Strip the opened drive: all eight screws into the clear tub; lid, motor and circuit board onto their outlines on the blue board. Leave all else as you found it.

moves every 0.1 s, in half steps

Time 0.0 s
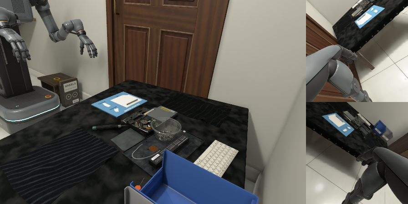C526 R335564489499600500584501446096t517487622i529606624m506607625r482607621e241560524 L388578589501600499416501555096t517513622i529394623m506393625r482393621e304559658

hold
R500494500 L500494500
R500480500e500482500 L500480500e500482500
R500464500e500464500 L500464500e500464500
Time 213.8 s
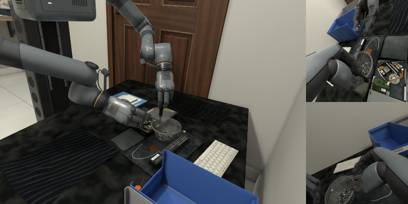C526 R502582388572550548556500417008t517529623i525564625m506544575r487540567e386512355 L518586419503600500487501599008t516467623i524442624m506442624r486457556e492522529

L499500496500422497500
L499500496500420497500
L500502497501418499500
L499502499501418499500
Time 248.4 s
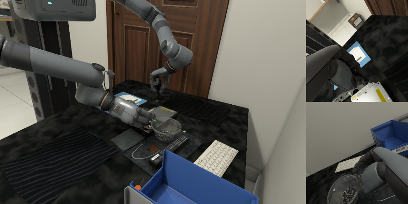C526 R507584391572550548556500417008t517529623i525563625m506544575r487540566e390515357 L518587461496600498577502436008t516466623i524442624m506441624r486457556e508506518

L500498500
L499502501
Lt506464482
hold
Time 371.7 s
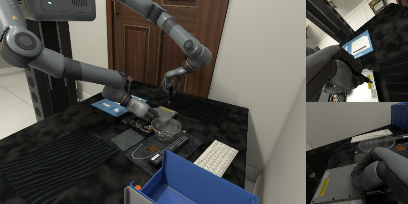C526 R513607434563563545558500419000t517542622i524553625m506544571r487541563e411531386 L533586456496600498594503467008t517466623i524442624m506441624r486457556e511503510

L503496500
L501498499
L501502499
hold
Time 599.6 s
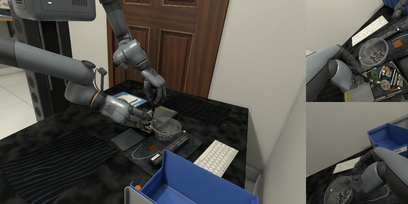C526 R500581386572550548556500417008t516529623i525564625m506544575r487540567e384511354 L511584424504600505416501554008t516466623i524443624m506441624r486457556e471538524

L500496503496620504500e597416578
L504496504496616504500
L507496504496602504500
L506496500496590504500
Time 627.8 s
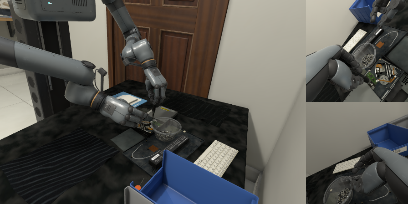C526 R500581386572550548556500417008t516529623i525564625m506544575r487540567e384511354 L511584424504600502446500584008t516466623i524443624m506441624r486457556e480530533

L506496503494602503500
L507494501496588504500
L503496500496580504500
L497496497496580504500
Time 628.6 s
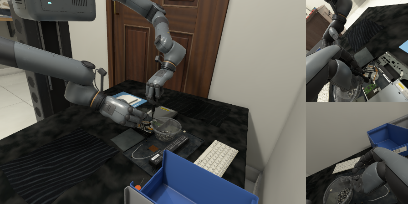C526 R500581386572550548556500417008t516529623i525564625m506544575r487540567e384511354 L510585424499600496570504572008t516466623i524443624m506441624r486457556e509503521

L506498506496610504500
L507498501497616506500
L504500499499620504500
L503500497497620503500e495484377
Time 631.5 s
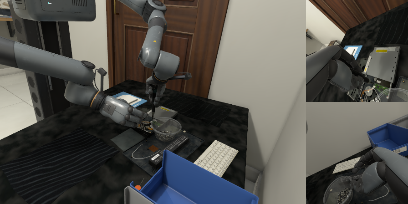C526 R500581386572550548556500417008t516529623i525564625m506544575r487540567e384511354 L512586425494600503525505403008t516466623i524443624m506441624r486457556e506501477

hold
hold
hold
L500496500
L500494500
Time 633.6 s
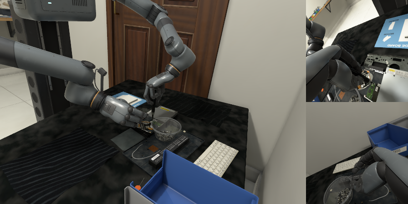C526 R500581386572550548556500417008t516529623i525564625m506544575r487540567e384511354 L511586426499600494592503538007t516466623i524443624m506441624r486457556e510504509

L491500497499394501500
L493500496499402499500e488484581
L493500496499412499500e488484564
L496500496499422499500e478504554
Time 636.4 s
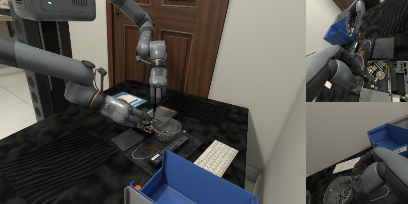C526 R500581386572550548556500417008t516529623i525564625m506544575r487540567e384511354 L511584425504600498503502600007t516466623i524443624m506441624r486457556e495515536

L501496496497580503500
L493494493497582503500
L489496494497586503500
L496496499497592503500
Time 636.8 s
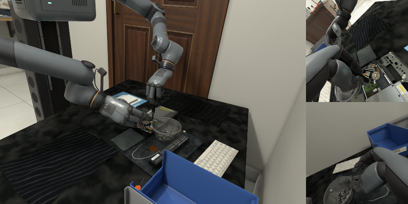C526 R500581386572550548556500417008t516529623i525564625m506544575r487540567e384511354 L511584424501600496554503584007t516466623i524443624m506441624r486457556e508502525

L501498504497598506500
L504498504497608506500
L506500503496616504500
L506500500497618503500e503498377
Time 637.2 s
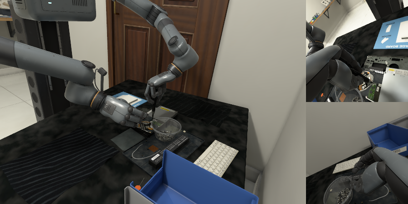C526 R500581386572550548556500417008t516529623i525564625m506544575r487540567e384511354 L512585426495600495597506522007t516466623i524443624m506441624r486457556e510505506

L503498497497618503500e499484376
L504498496499618501500
L503498497497618500500e485484407
L500498497497620500500
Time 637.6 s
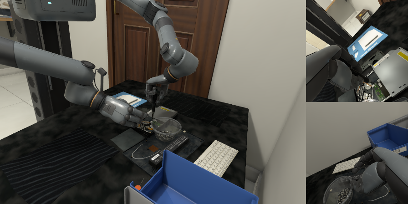C526 R500581386572550548556500417008t516529623i525564625m506544575r487540567e384511354 L513585425491600499572506430007t516466623i524443624m506441624r486457556e508502483

L500500497499612499500
R501500501 L499502499500584497500
L499502501500550497500
L499504501499522499500
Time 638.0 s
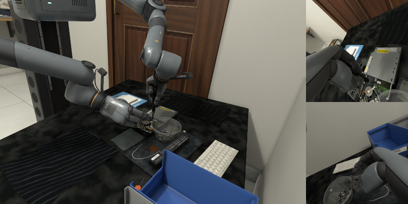C526 R500581386572550548556500417008t516529623i525564625m506544575r487540567e384511354 L513585425493600503526505404007t516466623i524443624m506441624r486457556e507500477

hold
R499500499 L499502499
hold
L499500499
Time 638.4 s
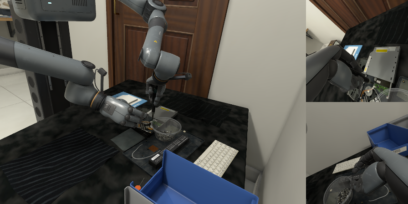C526 R500581386572550548556500417008t516529623i525564625m506544575r487540567e384511354 L512586425493600503526504403007t516466623i524443624m506441624r486457556e507500477

hold
hold
L501496499
L501494499500502500500
L500498500
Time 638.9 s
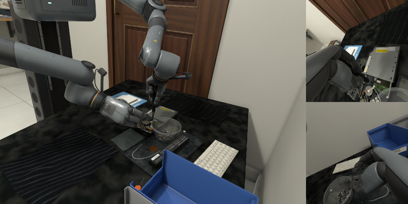C526 R500581386572550548556500417008t516529623i525564625m506544575r487540567e384511354 L513585425493600503525504403007t516466623i524443624m506441624r486457556e507500477

L500504500
hold
hold
hold
L500496503
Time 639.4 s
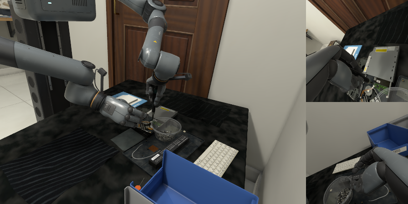C526 R500581386572550548556500417008t516529623i525564625m506544575r487540567e384511354 L513586425493600503525504403007t516466623i524443624m506441624r486457556e506501476

L500494503
L500498500
L500504500
L500504500
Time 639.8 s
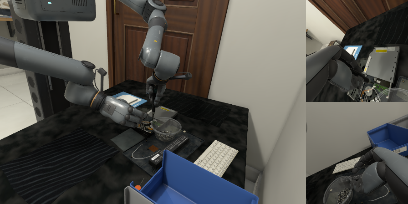C526 R500581386572550548556500417008t516529623i525564625m506544575r487540567e384511354 L513586425493600503525504403007t516466623i524443624m506441624r486457556e507500477

hold
hold
L500496500
L499494499
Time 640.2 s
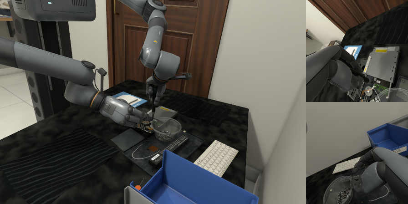C526 R500581386572550548556500417008t516529623i525564625m506544575r487540567e384511354 L513585425493600503525504403007t516466623i524443624m506441624r486457556e507500477

L500498500
L500504500
hold
hold
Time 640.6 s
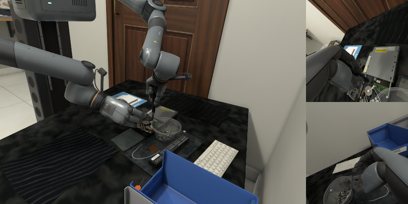C526 R500581386572550548556500417008t516529623i525564625m506544575r487540567e384511354 L513586425493600503525504403007t516466623i524443624m506441624r486457556e506501476

hold
L500502500
L500504500e500496497
Le501494499
hold
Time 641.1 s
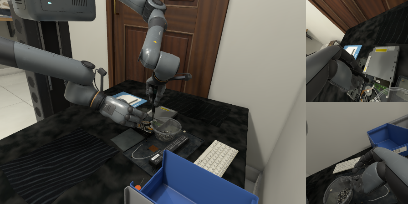C526 R500581386572550548556500417008t516529623i525564625m506544575r487540567e384511354 L513586425494600503525504403007t516466623i524443624m506441624r486457556e506500476

hold
hold
hold
L500504503500480500500
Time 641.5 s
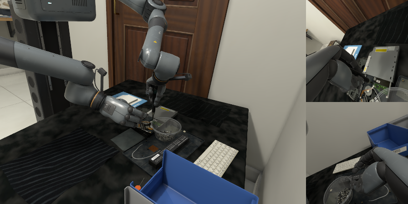C526 R500581386572550548556500417008t516529623i525564625m506544575r487540567e384511354 L513586425493600503525504403007t516466623i524443624m506441624r486457556e507500476

L499504504500456500500
L499502504500426500500
L499502504500402500500
L497502506500392500500e515508562
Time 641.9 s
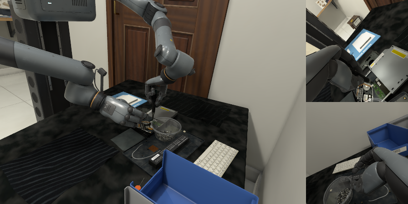C526 R500581386572550548556500417008t516529623i525564625m506544575r487540567e384511354 L512586425494600499576504435007t516466623i524443624m506441624r486457556e508502482

L496502504500388500500
L496502504500386500500
L494502503499388501500e509506610
L493502501499388501500
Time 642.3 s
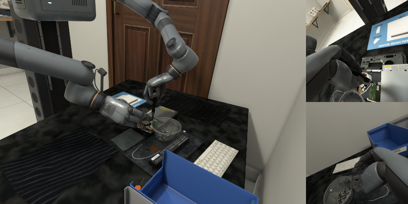C526 R500581386572550548556500417008t516529623i525564625m506544575r487540567e384511354 L511586426498600494599503513007t516466623i524443624m506441624r486457556e511503501

L493502501500390500500
L493500499500392500500e490488602
L493502496500396500500
L493502496499408499500
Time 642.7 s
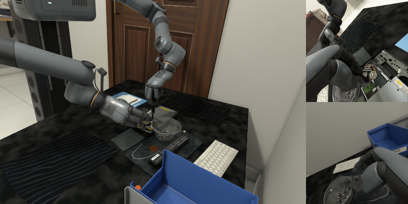C526 R500581386572550548556500417008t516529623i525564625m506544575r487540567e384511354 L510586425503600495561502579007t516466623i524443624m506441624r486457556e509501522

R500500500 L494500497497418500500
L499500499497422500500e464530554
L504500501497422500500
L504500501499416499500
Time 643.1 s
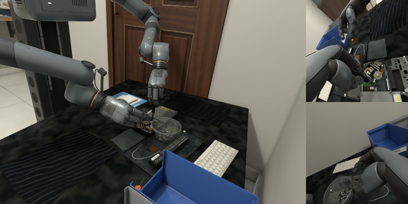C526 R500581386572550548556500417008t516529623i525564625m506544575r487540567e384511354 L510586425505600497506503600007t516466623i524443624m506441624r486457556e502507533

L503500500500408497500e397610525
L501500499499402496500
L500500497499396496500
R501500501 L500502497500394497500
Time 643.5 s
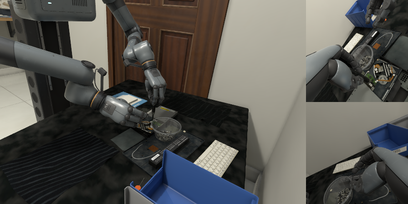C526 R500581386572550548556500417008t516529623i525564625m506544575r487540567e384511354 L511585424506600500438504578007t516466623i524443624m506441624r486457556e479530534

R500500500 L500502497501398496500
L499502496501400496500e429554413
L500502497501402499500
L501502499501406499500
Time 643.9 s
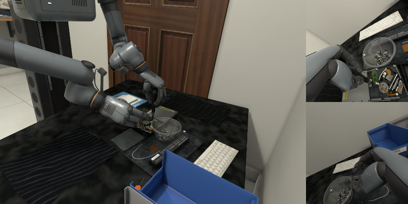C526 R500581386572550548556500417008t516529623i525564625m506544575r487540567e384511354 L511585423504600504401503516007t516466623i524443624m506441624r486457556e463542516

L501502499503410497500e482510407
L501500499503420497500e499498418
L503494500501436499500
L501490501501480501500t507465483
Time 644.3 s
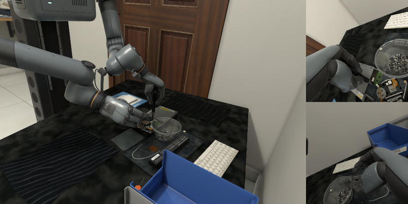C526 R500581386572550548556500417008t516529623i525564625m506544575r487540567e384511354 L511584423502600506406504467007t516466623i524443624m506441624r486457556e459543498

L496492501501548501500
L497496503500598503500
R501498504 L499498504500616506500
L500498503500620506500
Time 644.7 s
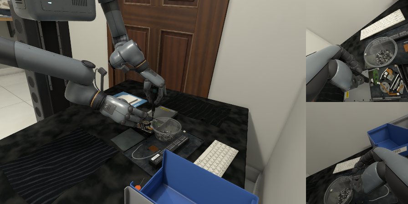C526 R500581387572550548556500417008t516529623i525564625m506544575r487540567e384511354 L511583424504600506406502533007t518466623i524442624m506441624r486457556e465542515

R499500499 L500498500499620504500e572446607
L501496501496618504500
L506496506494616506500
L506498506494610506500
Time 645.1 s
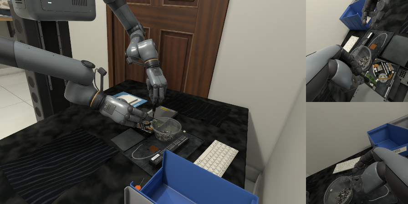C526 R500581386572550548556500417008t516529623i525564625m506544575r487540567e384511354 L511584425505600501464501593007t518466623i524442624m506442624r486457556e482527534

L507496501496596504500
L507494499496584504500
L503494497496580504500
R500500500 L494496494497582503500
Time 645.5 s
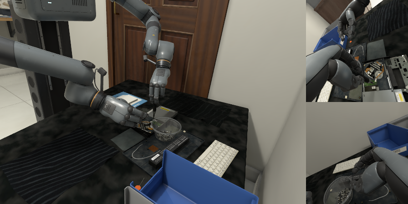C526 R500581386572550548556500417008t516529623i525564625m506544575r487540567e384511354 L512584424502600497528502596007t518466623i524442624m506442624r486457556e502507532

L489496494497586503500
L493498499497592506500t504465483m500518490
L503498503496598507500
L507498504494606506500
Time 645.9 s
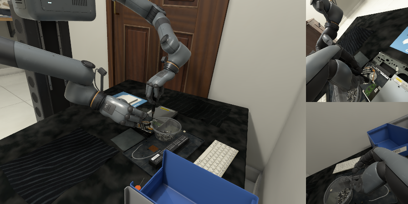C526 R500581386572550548556500417008t516529623i525564625m506544575r487540567e384511354 L511585425498600496577504563007t517466623i524442624m506441624r486457556e509504518

L506498503496614504500
L506498500497616503500
L504498499497618503500e500486374
L503498497497618503500
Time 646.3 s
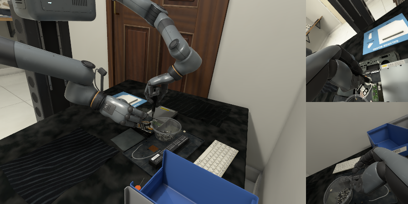C526 R500581386572550548556500417008t516529623i525564625m506544575r487540567e384511354 L512585425492600497596507472007t517466623i524442624m506441624r486457556e510504494

L504498496497618500500e485482401
L500500497497618500500
L500498497499616499500
R501500501 L500500500497590497500
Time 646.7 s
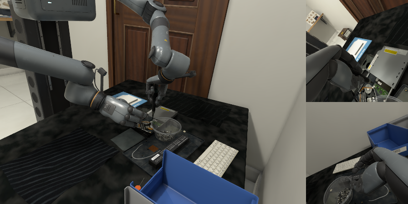C526 R500581386572550548556500417008t516529623i525564625m506544575r487540567e384511354 L513585425492600502542505409007t517466623i524442624m506441624r486457556e507501478

L499502501497556497500
L499504501500526497500
L499504499
R499500499 L497502497500502500500
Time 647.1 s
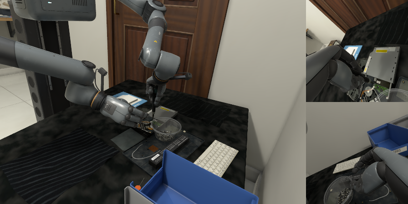C526 R500581386572550548556500417008t516529623i525564625m506544575r487540567e384511354 L513586425494600503526504403007t517466623i524442624m506441624r486457556e506501477

hold
L500500500
hold
hold
L500496500e504492499
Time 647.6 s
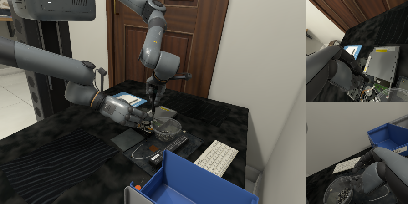C526 R500581386572550548556500417008t516529623i525564625m506544575r487540567e384511354 L513586425493600503525504403007t517466623i524442624m506441624r486457556e506501477

L499494499
L499498499
L500504500t503465483
hold
